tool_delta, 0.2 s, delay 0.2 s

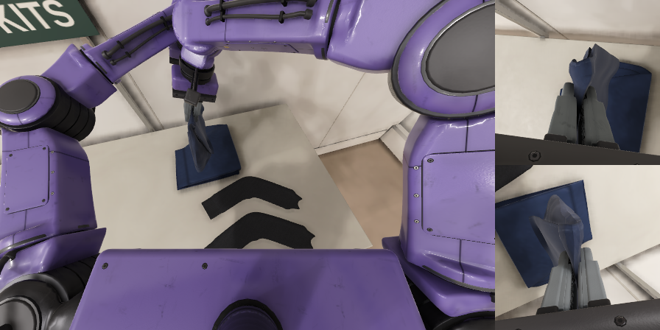R -154 330 346, -36 93 -3, -90 -35 -24, 10. L -203 332 520, -41 88 25, 90 36 24, 10. Base. Head 0 60. Camera 1482, 0 87 50, 100 0 0

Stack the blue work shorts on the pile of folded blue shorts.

R496542526494500499496 L496456526506499500495 B500500500 E500500
